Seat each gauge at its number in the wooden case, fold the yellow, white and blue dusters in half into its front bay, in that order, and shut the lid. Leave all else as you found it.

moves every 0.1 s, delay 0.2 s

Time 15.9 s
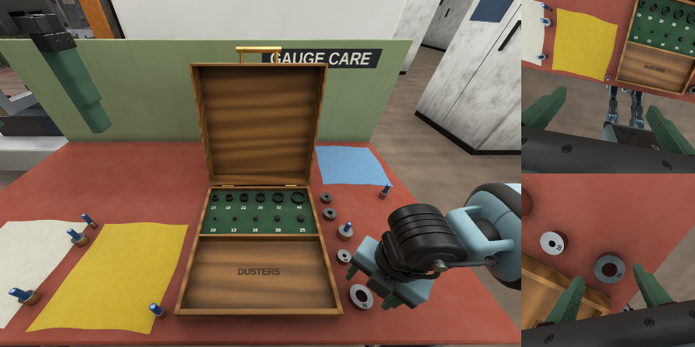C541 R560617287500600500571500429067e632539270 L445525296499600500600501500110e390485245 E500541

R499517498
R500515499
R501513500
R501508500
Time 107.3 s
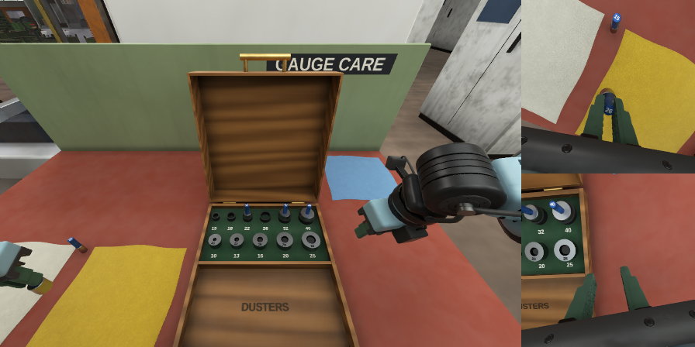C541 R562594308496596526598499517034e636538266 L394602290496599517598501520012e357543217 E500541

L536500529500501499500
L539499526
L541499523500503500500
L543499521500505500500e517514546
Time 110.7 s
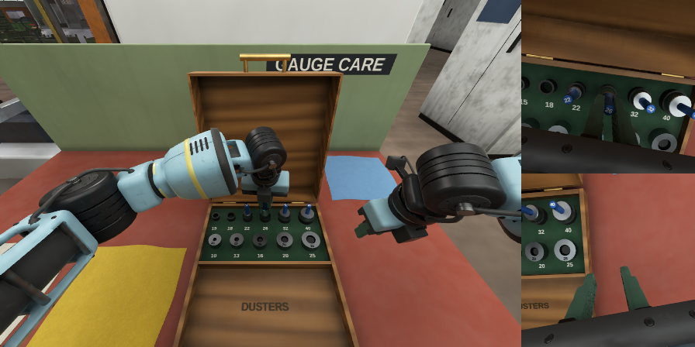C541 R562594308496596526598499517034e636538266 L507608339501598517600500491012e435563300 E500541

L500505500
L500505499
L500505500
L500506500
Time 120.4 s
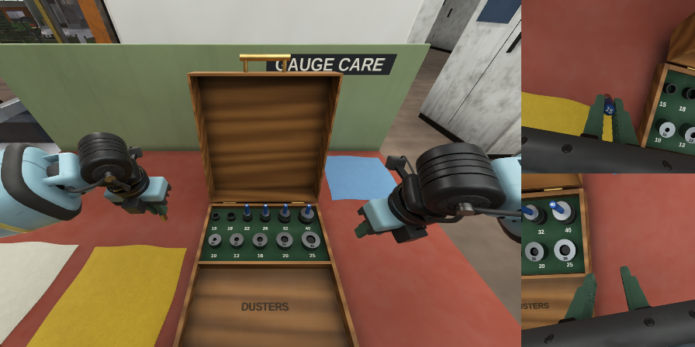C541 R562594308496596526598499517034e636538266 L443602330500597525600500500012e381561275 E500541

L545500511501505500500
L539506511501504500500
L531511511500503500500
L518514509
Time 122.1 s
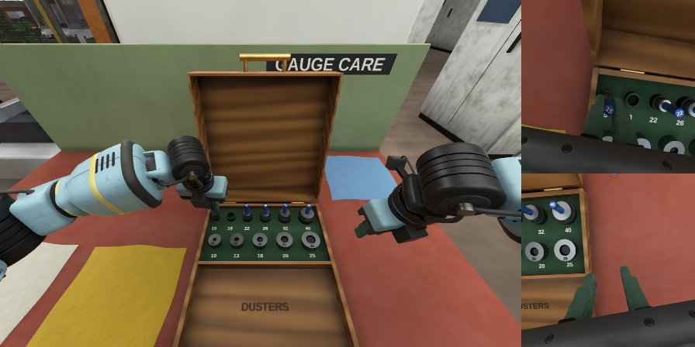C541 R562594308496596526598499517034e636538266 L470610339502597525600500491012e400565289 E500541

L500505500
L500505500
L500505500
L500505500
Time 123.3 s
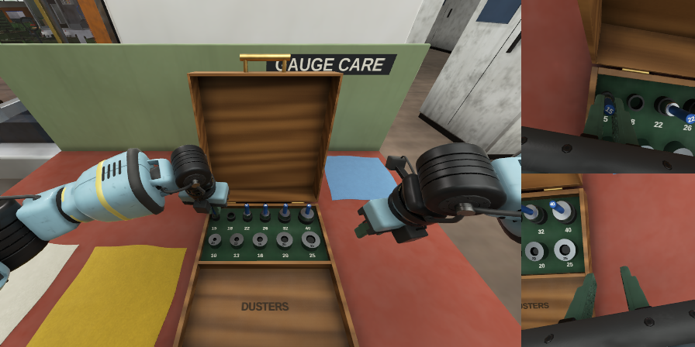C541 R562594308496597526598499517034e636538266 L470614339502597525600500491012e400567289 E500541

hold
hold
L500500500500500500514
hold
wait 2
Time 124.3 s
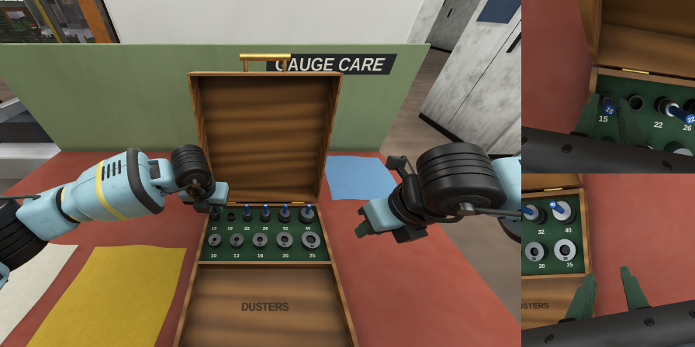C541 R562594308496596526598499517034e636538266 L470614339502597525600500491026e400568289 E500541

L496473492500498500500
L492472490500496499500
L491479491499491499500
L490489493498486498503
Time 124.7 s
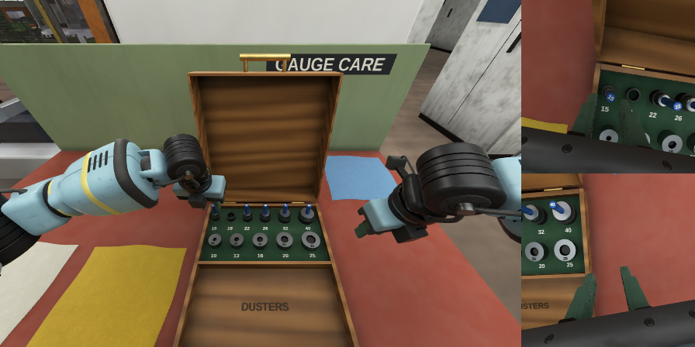C541 R562594308496596526598499517034e636538266 L468604335502597526600499494030e397563288 E500541

L490495494497484498500
L488497494497484498500
L488497494498484498500
L487498493498484499503
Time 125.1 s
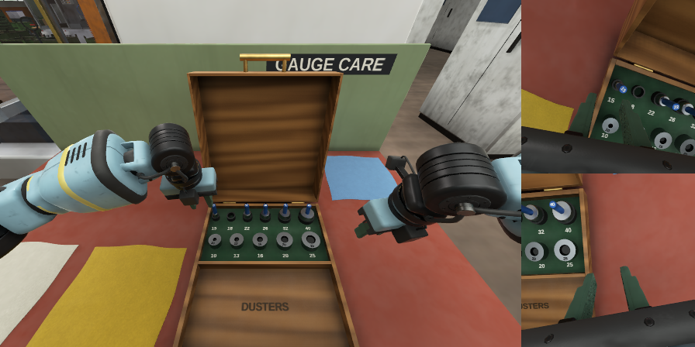C541 R562594308496596526598499517034e636538266 L464600333500597523599497514033e396562287 E500541

L487498493498484499500
L486497493498484498500
L486497493497484498500
L487498493497484498503
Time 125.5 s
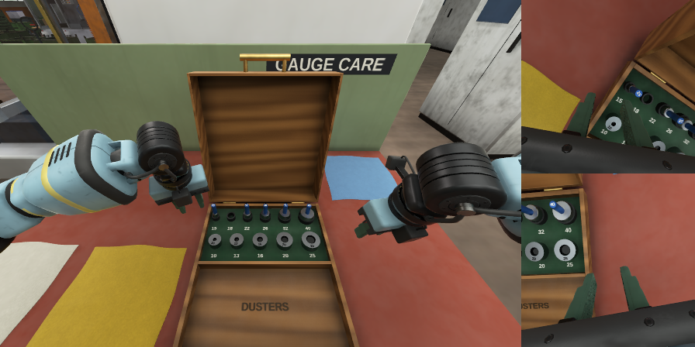C541 R562594308496596526598499517034e636538266 L457599329497598519591495541036e391562284 E500541

L487498493498484498500
L487498493498484498500
L487498493498485498500e490494493
L487498493498485498503e489489493
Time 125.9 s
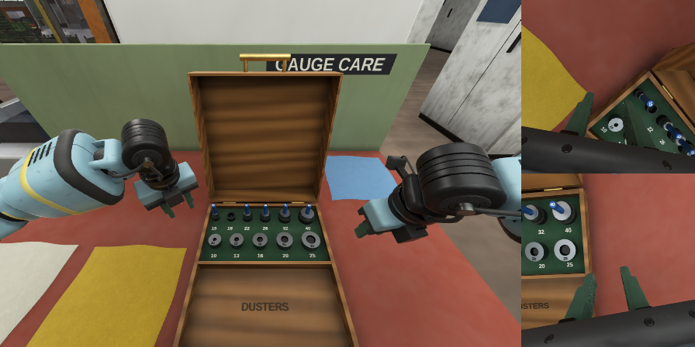C541 R562594308496596526598499517034e636538266 L452598326496599515578494562039e388562281 E500541

L487497493498484499500e490491493
L487497493497484498500
L487498493497484498500
L487498493498484498503
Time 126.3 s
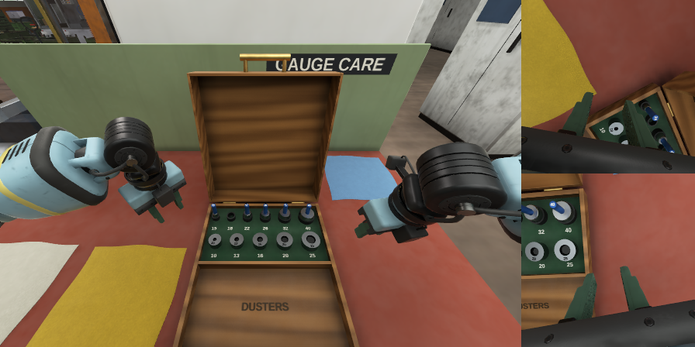C541 R562594308496596526598499517034e636538266 L446597323496599511561494579042e383559278 E500541

L487497493498484498500
L487497493498484498500
L487498493498484499500
L487498493497484499503
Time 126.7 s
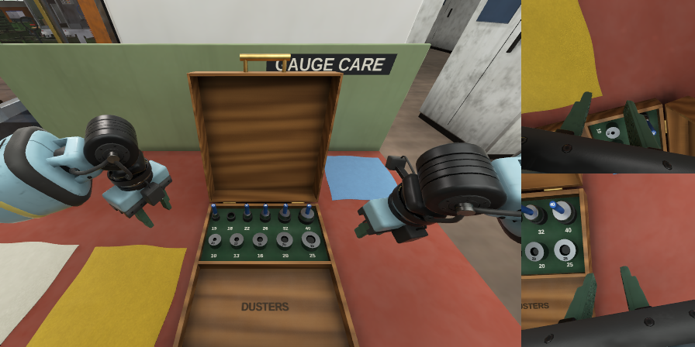C541 R562594308496596526598499517034e636538266 L440596320497600507540495592045e379559274 E500541

L488497493497485498500
L488497493498485498500
L488498494498485498500
L489498494498486498500
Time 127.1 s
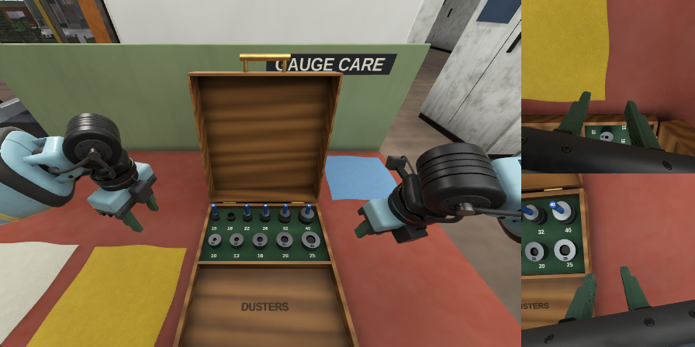C541 R562594308496596526598499517034e636538266 L435595317498600503517498599048e376558270 E500541

L492498496499490499500
L495499497499494500503
L498500499499497500500
L499500500
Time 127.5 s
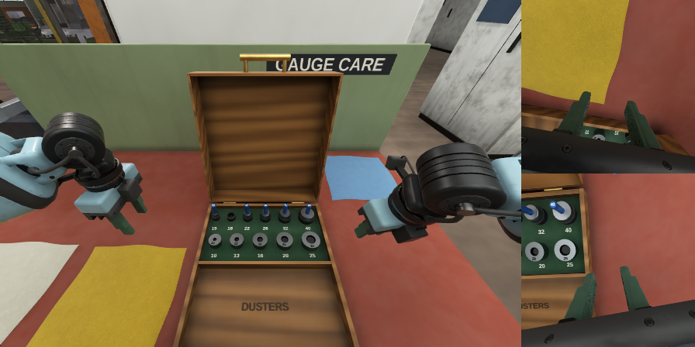C541 R562594308496596526598499517034e636538266 L431594315500600500501500600051e373558267 E500541

hold
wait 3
B499501500
B497506500
B493512500
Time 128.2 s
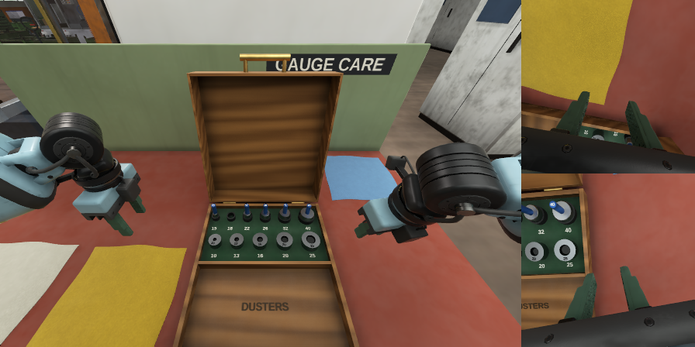C541 R562594308496596526598499517034e635538266 L431594315500600500500500600051e373558266 E500541

B489518500
B485523500
B483528500
B481531500
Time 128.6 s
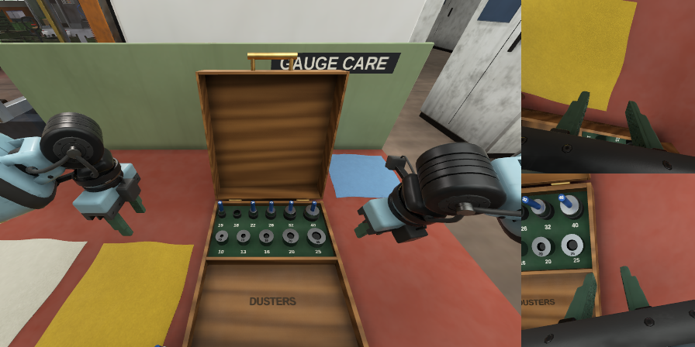C541 R562594308496597526598499517034e635538266 L431594315500600500500500600051e373558266 E500541

B480533500
B479535500
B479535500
B479533500
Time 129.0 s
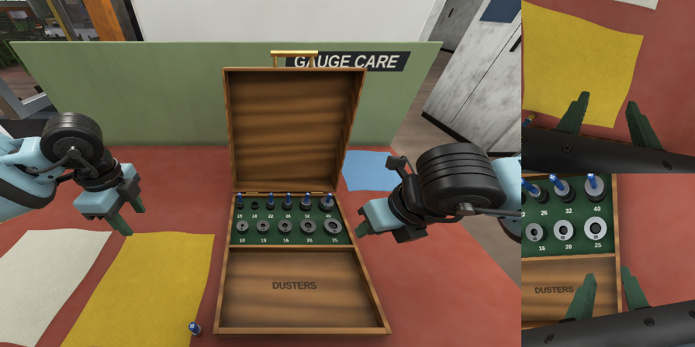C541 R562594308496596526598499517034e636538266 L431594315500600500500500600051e373558266 E500541

B481531500
B483528500
B486524500
B489519500
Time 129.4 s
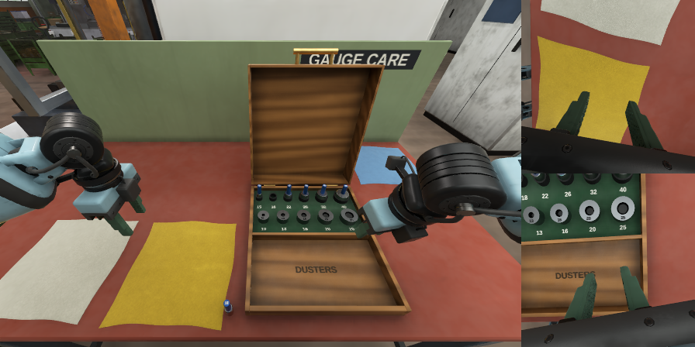C541 R562594308496596526598499517034e636538266 L431594315500600500500500600051e373558267 E500541

B492513500
B496506500
hold
hold
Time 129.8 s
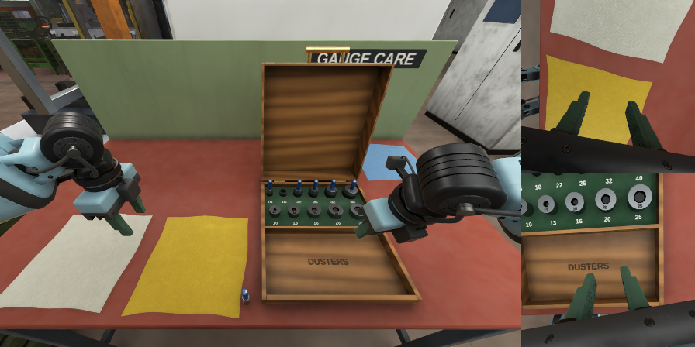C541 R562594308496596526598499517034e636538266 L431594315500600500500500600051e374558267 E500541

hold
hold
hold
R491501497500499500500
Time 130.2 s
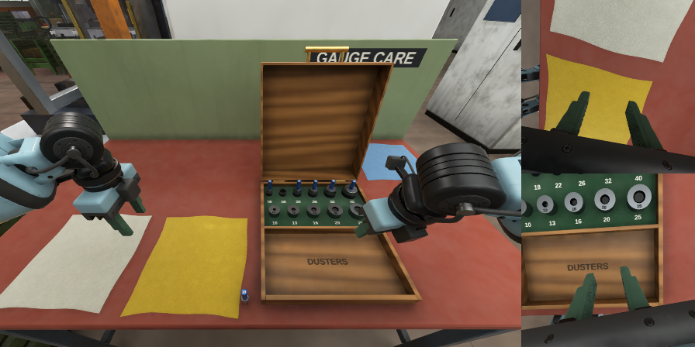C541 R562594308496596526598499517034e636538266 L431594315500600500500500600051e373558266 E500541

R481503494500498500500
R469504490499497500500
R460505487499496500500
R457506486499495500500e467497534
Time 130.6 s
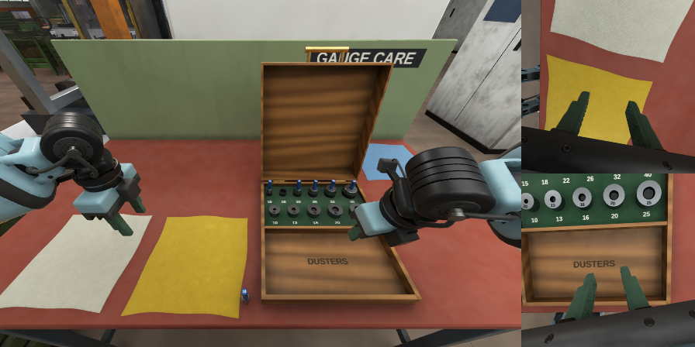C541 R556595306496597526598499519034e633538269 L431594315500600500500500600051e373558266 E500541

R457506486499495500500e464497533
R458505485499495500500e461498531
R457505485499495500500e460499529
R457506486498495500500e458501527
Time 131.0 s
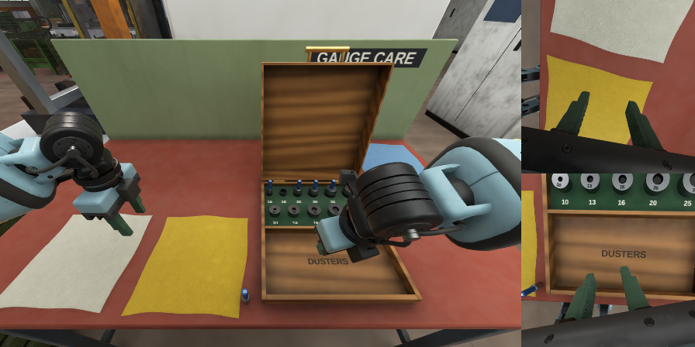C541 R535597299494597524596499527034e615537287 L431594315500600500500500600051e373558266 E500541

R457505486499495500500e456502524
R458506486499495500500e455502520
R458505486499495501500e455501516
R458506485499495501500
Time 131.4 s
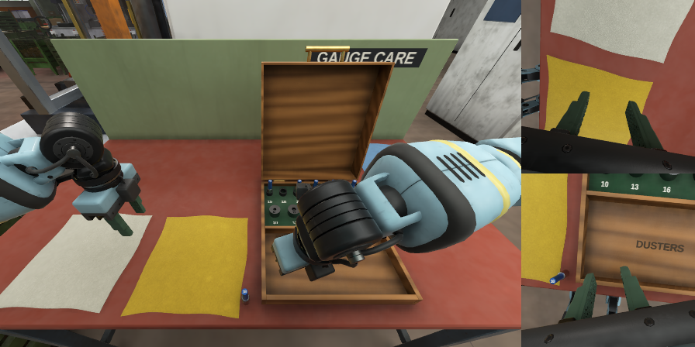C541 R517600293493597522594499534034e595537297 L431594315500600500500500600051e373558266 E500541

R459508486499495500500
R463515488499496500500
R471526490499497500500
R483533494
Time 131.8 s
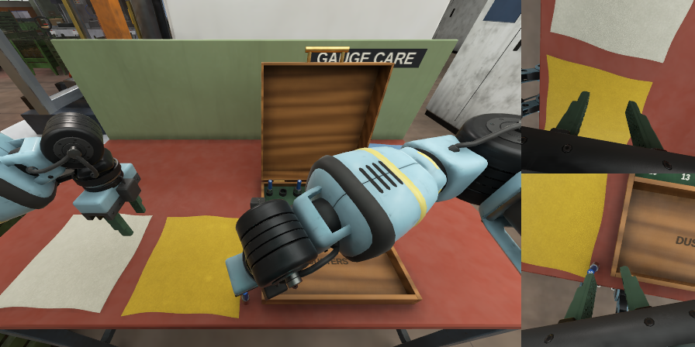C541 R499604287492598519591499541034e576540302 L431594315500600500500500600051e373558266 E500541

R493535497
R498528498
R500517499
R500508500
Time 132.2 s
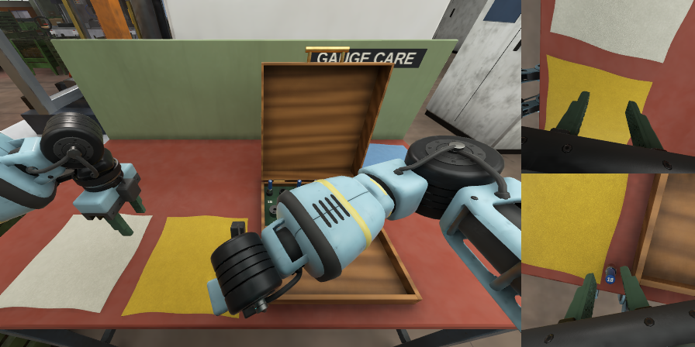C541 R494618285492598519591500542034e569549303 L431594315500600500500500600051e373558266 E500541

R500504500
hold
R500500500
hold
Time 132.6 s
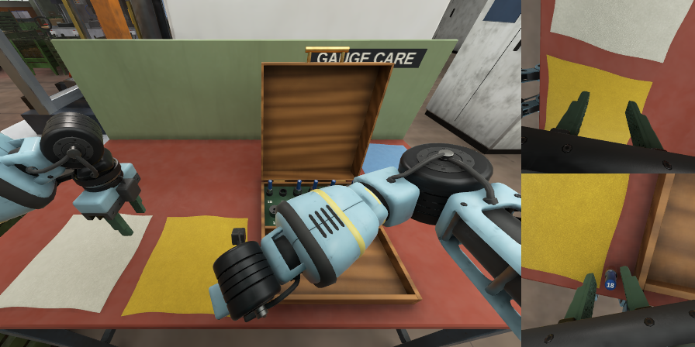C541 R494621285492598519591500542034e569551303 L431594315500600500500500600051e373558266 E500541

hold
R501500501500499500494
R502500502500499500466
R502500501500500500500
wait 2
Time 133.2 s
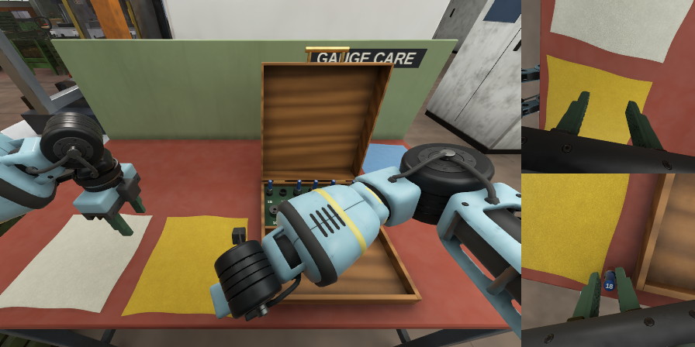C541 R495621285491598519590500543012e570551303 L431594315500600500500500600051e373558266 E500541

hold
hold
R500490500
R500478501
R501467504
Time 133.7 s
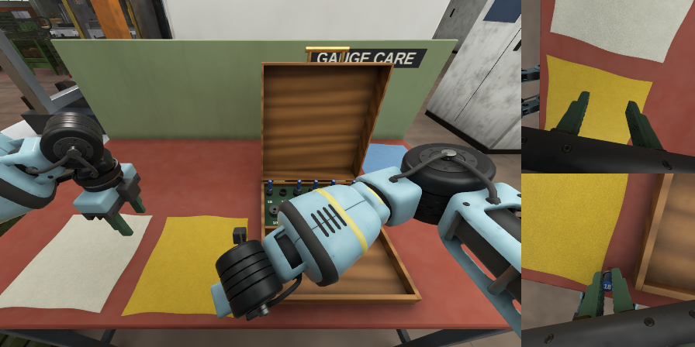C541 R495619285491598519591500542012e570550303 L431594315500600500500500600051e373558266 E500541

R504462510500501500500
R509471524500504500500
R514485537500506500500
R517494543500507500500
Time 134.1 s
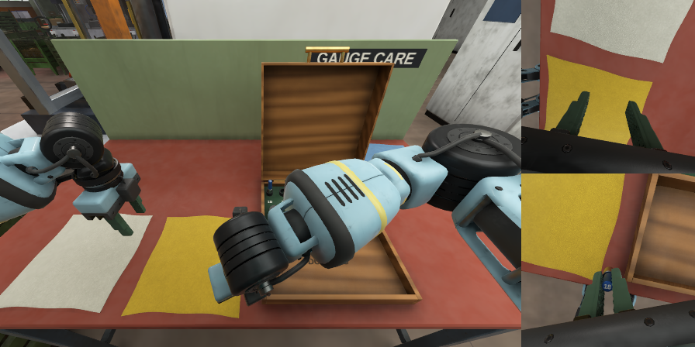C541 R497605291492598519592500540012e575541302 L431594315500600500500500600051e373558267 E500541

R517497545501507500500
R516498544501507500500
R516499544500506500500e514497497
R517499544500506500500
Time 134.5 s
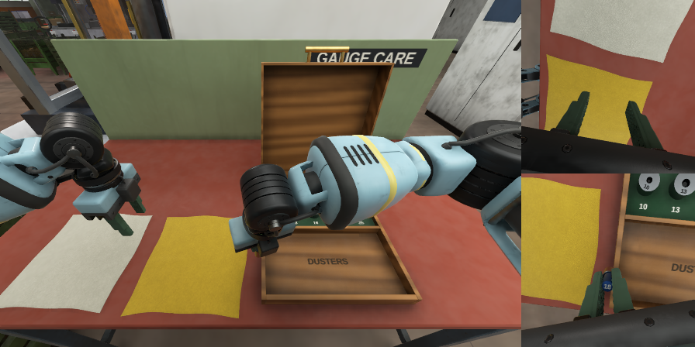C541 R503603307493598520595500532012e582541301 L431594315500600500500500600051e373558266 E500541

R517498544501507500500
R517498544501507500500
R517498543500507499500
R516499543500507499500
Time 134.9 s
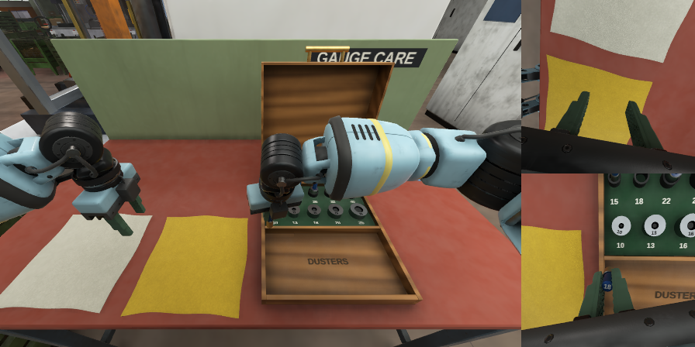C541 R511602329495598520598500521012e588541300 L431594315500600500500500600051e373558266 E500541

R516499544501506500500
R516498544501506500500
R516499543500506500500
R513507538500505500500
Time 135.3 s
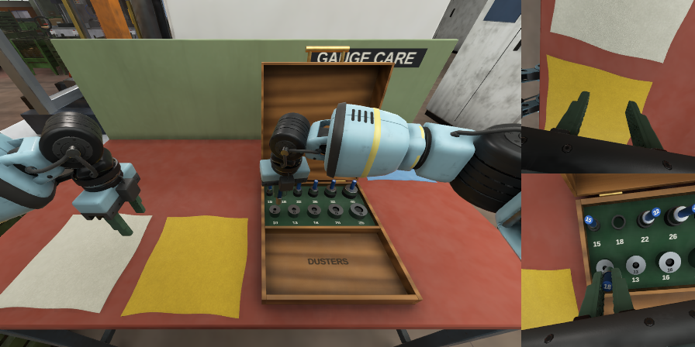C541 R518602349498598521599500511012e586542300 L431594315500600500500500600051e373558266 E500541

R509514532501504500500
R504515522
R501512512
R500508505
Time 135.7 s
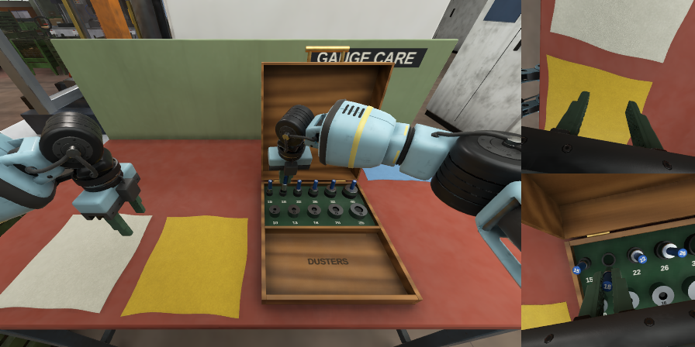C541 R522606363499598521600500505012e581545301 L431594315500600500500500600051e373558266 E500541

hold
hold
R499500500
hold
R500500500
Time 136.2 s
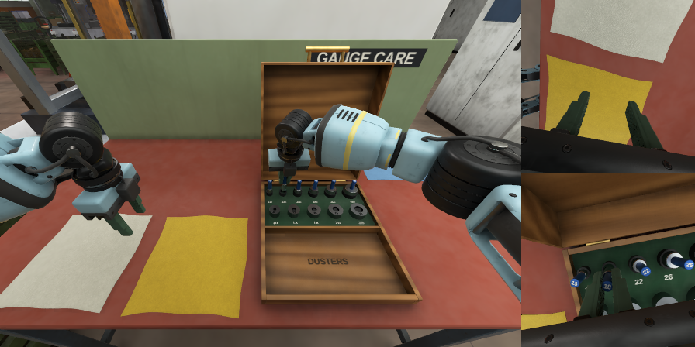C541 R522608364499598521600500505012e580547302 L431594315500600500500500600051e373558266 E500541

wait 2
R500500500
R500501500
R500503501
R500505501
R500505500
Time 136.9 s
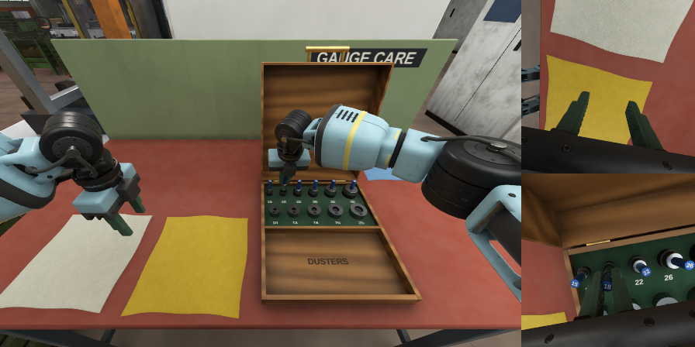C541 R522608364499598521600500505012e580547302 L431594315500600500500500600051e373558266 E500541

R500505500
R500505500
R500505500
R500504500
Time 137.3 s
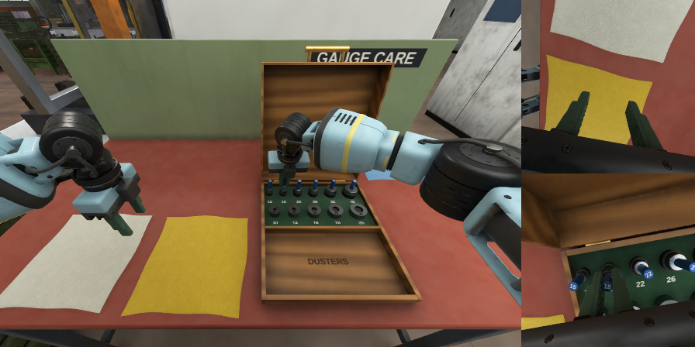C541 R522611364499598521600500505012e579548302 L431594315500600500500500600051e373558266 E500541

R500505500
R500505500
R500505500
R500504500
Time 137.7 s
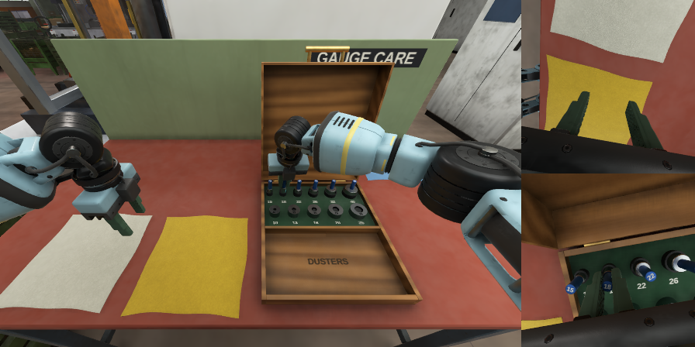C541 R522613364499598521600500505012e579549302 L431594315500600500500500600051e373558266 E500541

R500505500
R500504500
R500500500
hold
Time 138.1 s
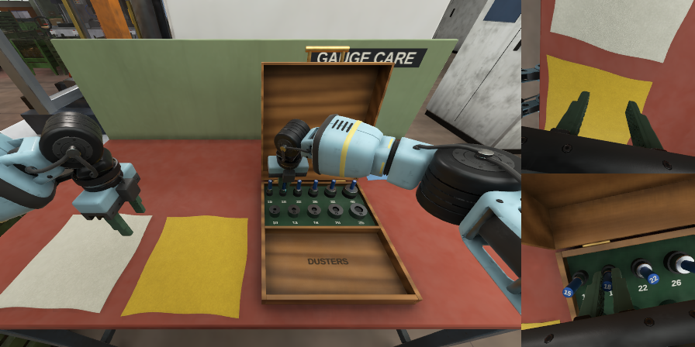C541 R522615365499598521600500505012e579550302 L431594315500600500500500600051e373558267 E500541

hold
hold
hold
hold
R501500500500500500513
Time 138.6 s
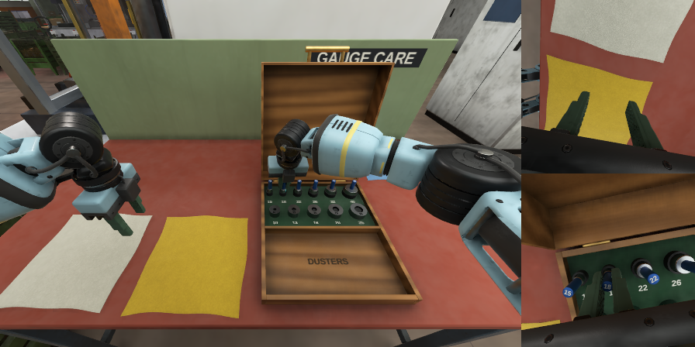C541 R522615365499598521600500505012e579550302 L431594315500600500500500600051e373558266 E500541

hold
hold
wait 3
R500490498 L500501500
R499479495499500500504 L500502499
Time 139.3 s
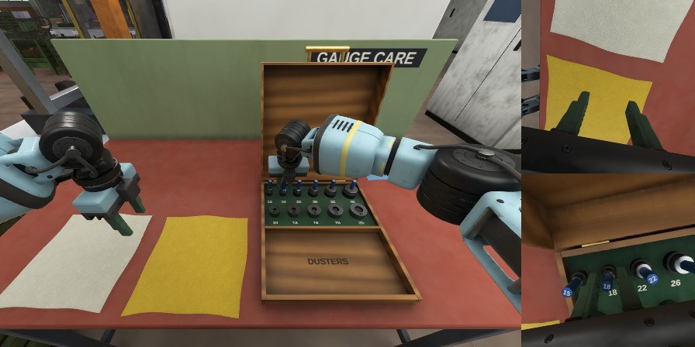C541 R522615365499598521600500505025e579550302 L431594315500600500500500600051e373558266 E500541

R497471491499501500500 L500504497
R495469486499504500500 L500506497
R495477485499509501500 L500505498
R495490486499514501504 L501503498
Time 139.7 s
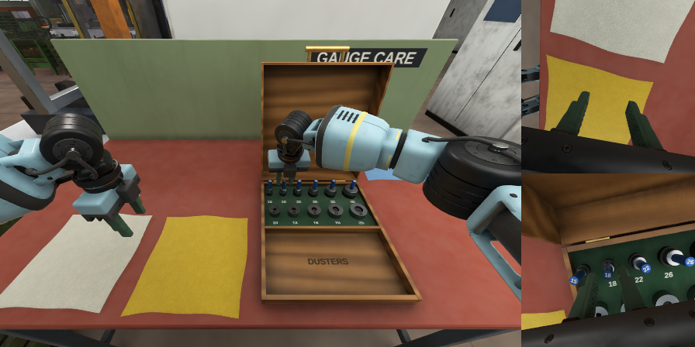C541 R521605361499598520600500504029e581544301 L431595314500600500500500600051e373558266 E500541

R493498486498516501500 L501503499
R492499484498517502500 L500502499
R491500483498517502500 L500502499
R492501483498517502504 L500502499
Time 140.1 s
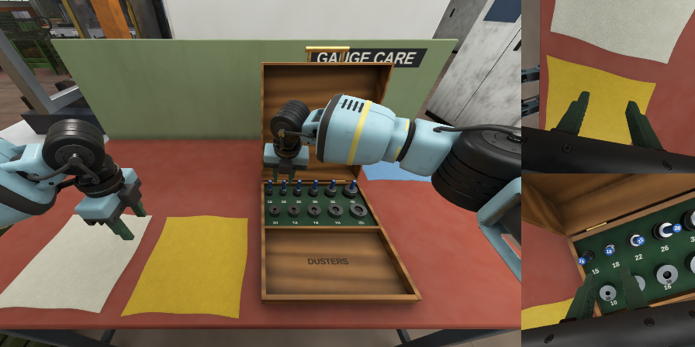C541 R518601355502598518599501483033e581542301 L431597313500600500500500600051e372559265 E500541

R491502483498516502500 L500503499
R491502483498516502500 L500503499
R490501482497517502500 L501502499
R490501482497517502504 L501502499
